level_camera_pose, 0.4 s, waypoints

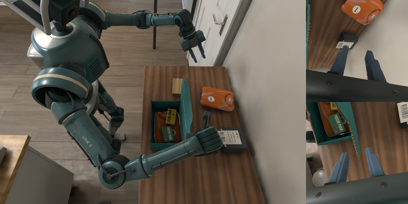R 174 683 267, 2 94 34, 100 -2 -2, 34. L 243 629 684, 49 78 -37, 87 -41 29, 34. Base. Camera 959, 1 83 55, 100 -1 0
R543671317502594534600498498034 L561657421549578463587459529034 B500500500

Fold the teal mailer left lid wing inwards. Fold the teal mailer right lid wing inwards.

L546669412507592462600494503034
